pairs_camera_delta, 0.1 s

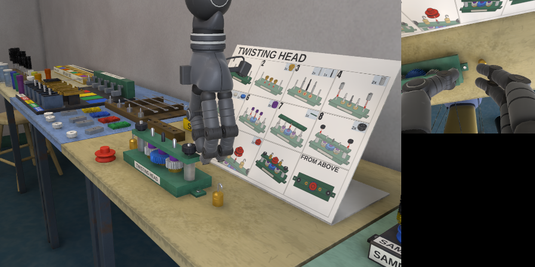R 13 26 674, 0 95 31, 38 29 -88, 31, tips 0 -29 177, 15 25 178, -15 25 178. Base. Camera 334, 0 -95 -31

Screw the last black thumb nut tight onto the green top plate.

position x=-11 y=+5 z=-16 rotation rx=-0.1 ry=-0.4 rz=-0.1 grip=-6 thumb thumb_x=+0 thumb_y=+6 thumb_z=-2 index index_x=+0 index_y=+0 index_z=+0 middle middle_x=+0 middle_y=+0 middle_z=+0 | base forward=+0 left=+0 turn_left=+0.0
